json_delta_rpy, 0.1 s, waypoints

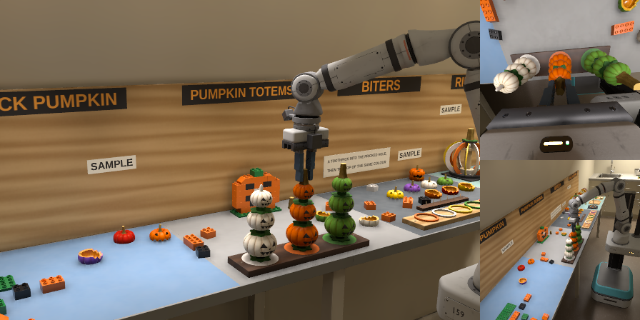R 342 -392 1012, 0 0 -100, -100 2 0, 21. Base. Camera 1152 578 1334, -52 -82 -22, -84 54 1

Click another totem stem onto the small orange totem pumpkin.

{"arm": {"position": {"x": 0.1, "y": 0.0, "z": 1.7}, "rotation": {"roll": -0.1, "pitch": 0.1, "yaw": -0.1}, "grip": 0.30}, "base": {"forward": -0.4, "left": 0.0, "turn_left": 0.0}}
